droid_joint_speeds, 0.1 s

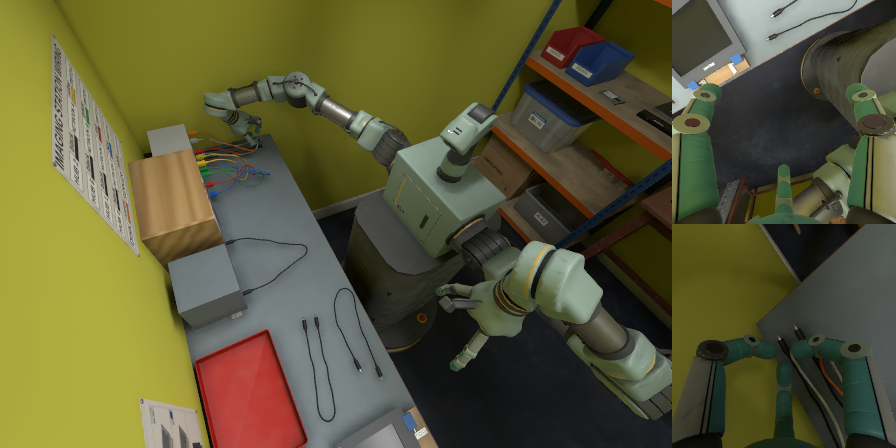R joints 116 62 -139 55 -132 134 98, 353 -666 861, -53 -15 -83, 80 24 -55, 18, tips 0 -17 132, 15 9 132, -15 9 132. L joints 154 63 -102 115 -114 160 -101, 270 334 1126, 0 0 -100, 0 -100 0, 142, tips 0 82 147, 71 -41 147, -71 -41 147. Torso joints 223. Base. Camera 630 328 1714, -34 -45 -82, -86 49 9

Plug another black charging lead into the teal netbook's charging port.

[-0.13, 0.29, 0.18, 0.35, 0.00, -0.12, 0.53, 0.88, 0.000, 0.010, -0.005, -0.012, -0.011, -0.013, 0.019, -0.011, -0.013, 0.00, 0.00, 0.01, 0.00, 0.01, 0.00, 0.01, 0.00, 0.000, 0.000, 0.000, 0.000, 0.000, 0.000, 0.000, 0.000, 0.000, 0.000, 0.000, 0.000, 0.00]
